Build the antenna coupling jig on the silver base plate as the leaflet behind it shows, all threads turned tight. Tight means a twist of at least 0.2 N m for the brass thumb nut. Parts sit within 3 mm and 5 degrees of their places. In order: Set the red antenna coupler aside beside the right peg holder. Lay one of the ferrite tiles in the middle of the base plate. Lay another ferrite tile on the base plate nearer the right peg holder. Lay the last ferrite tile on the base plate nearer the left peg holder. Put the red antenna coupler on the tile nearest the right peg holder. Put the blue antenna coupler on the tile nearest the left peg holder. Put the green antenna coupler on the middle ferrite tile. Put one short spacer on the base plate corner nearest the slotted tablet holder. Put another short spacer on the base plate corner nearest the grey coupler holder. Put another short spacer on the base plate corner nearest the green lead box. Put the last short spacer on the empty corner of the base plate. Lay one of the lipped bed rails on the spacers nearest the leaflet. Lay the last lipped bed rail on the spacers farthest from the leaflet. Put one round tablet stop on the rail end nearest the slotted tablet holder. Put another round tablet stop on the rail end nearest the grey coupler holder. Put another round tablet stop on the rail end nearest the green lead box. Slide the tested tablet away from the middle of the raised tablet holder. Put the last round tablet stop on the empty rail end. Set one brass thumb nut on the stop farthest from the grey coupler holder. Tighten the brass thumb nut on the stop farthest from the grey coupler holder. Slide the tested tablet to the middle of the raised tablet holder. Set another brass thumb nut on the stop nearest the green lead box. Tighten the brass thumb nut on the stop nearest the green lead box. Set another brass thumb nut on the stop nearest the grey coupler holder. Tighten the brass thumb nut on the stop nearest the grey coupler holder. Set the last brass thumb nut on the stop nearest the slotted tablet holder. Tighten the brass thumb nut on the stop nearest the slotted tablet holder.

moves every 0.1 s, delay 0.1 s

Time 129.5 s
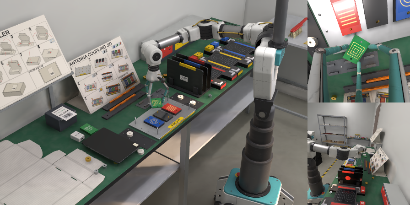C534 R501842765502600497401502487071t500456700i535521700m465522700e573757815

Ri490493500m510492500
Ri490493500m511492500
Rt500501500i490493500m505496500
Rt500503499i499498499m502498498
Rt500509499i496496498m505496497
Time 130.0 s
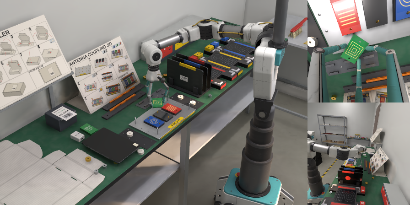C534 R500842764502600497401502487061t500451700i526517700m475516700e573757815

Rt500508499i495495497m507495497
hold
Ri495495499
Rt500507500i495495500
Rm504496500
